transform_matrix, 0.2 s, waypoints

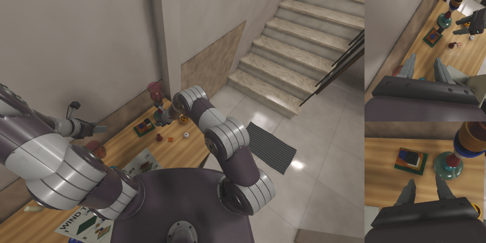R 512 134 112, 32 47 -82, 86 -51 4, 52. L 361 388 306, 50 -21 -84, -39 -92 -1, 48. Base. Camera 12 1 892, 53 -2 -85, -3 -100 0
right matrix: 0.395 0.861 0.319 0.512 0.722 -0.506 0.472 0.134 0.568 0.044 -0.822 0.112; gripper: 0.052
left matrix: 0.769 -0.394 0.503 0.361 -0.334 -0.919 -0.209 0.388 0.545 -0.007 -0.839 0.306; gripper: 0.048
base: 0.000 0.000 0.000

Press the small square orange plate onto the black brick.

right matrix: 0.182 0.970 0.160 0.478 0.806 -0.241 0.541 0.083 0.564 0.030 -0.825 0.084
left matrix: 0.769 -0.394 0.503 0.361 -0.334 -0.919 -0.208 0.388 0.545 -0.008 -0.839 0.306
base: 0.000 0.000 -0.001
